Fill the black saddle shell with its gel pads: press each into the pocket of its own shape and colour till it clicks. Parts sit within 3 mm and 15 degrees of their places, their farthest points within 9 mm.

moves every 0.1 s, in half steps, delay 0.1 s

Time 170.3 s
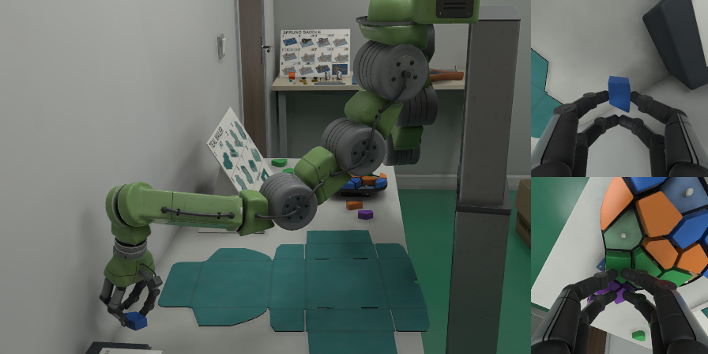C518 R574657763488598518420501441003t518490646i518509646m482512647r482488646e590618680 L430655538484597516429500429025t519520646i518479646m482493642r482506641e512605556

Rt500495502
R502492496t500501499i500500499
Rt500503498i500498498
R501496498 L504498502
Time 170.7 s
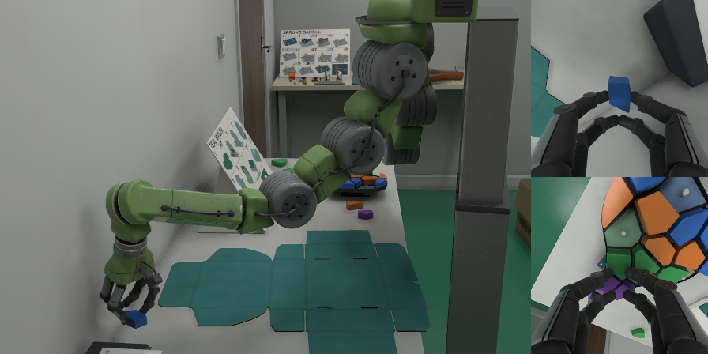C518 R574655764487597518420500440014t518485648i518514648m482513647r482487646e590618679 L430654538483597516429500429025t519520646i518479646m482493642r482506641e512605556

R497484501 L507488517
R489470499 L513476536
R473458495 L521468559
R462456491 L526468575
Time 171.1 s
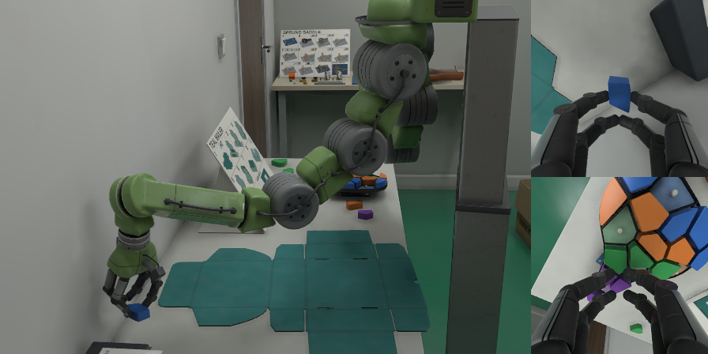C518 R572650763487597519420500440010t518487646i518513647m482513647r482487646e590617680 L432651543483597516430499429025t519520646i518479646m482493642r482506641e513605557

R462478491 L528472585
R470506493 L528478587
R484512496 L530484588
L530490588
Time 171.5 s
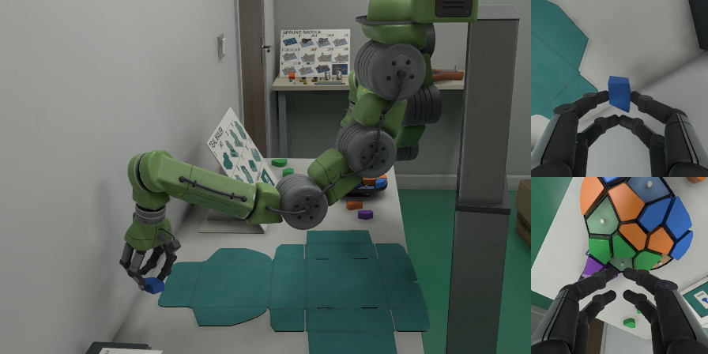C518 R565647761487597519420501440010t518487646i518513647m482513647r482487646e589616680 L438646563483597516430499429025t519520646i518479646m482493642r482506641e520610567

L530496588
L529502586
R501500498 L523510571
L517514550
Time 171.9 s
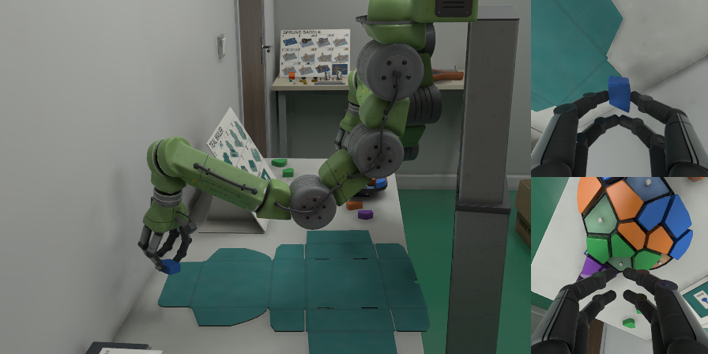C518 R565647761486597519420500440010t518487646i518513647m482513647r482487646e589616680 L443646578483597516430499429025t519520646i518479646m482493642r482506641e524613573

L511510526
hold
hold
hold
